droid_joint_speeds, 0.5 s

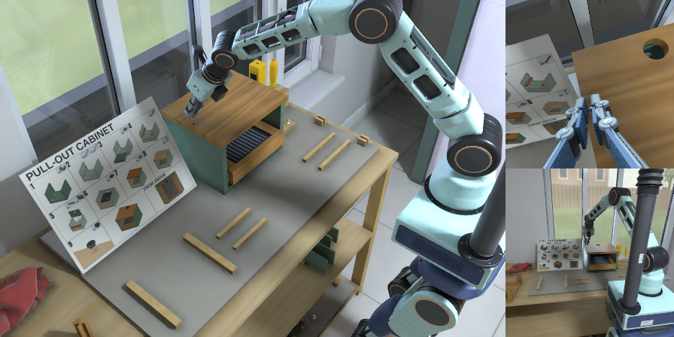R joints -19 40 0 80 -19 32 32, 720 186 268, 52 0 -86, 0 -100 0, 7. Torso joints 423. Base. Camera -153 956 1119, 47 -56 -68, -76 -64 0

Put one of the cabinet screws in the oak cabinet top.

[-0.01, -0.03, 0.00, 0.05, 0.01, -0.01, 0.01, 1.00, 0.000, 0.000, 0.000, 0.000]
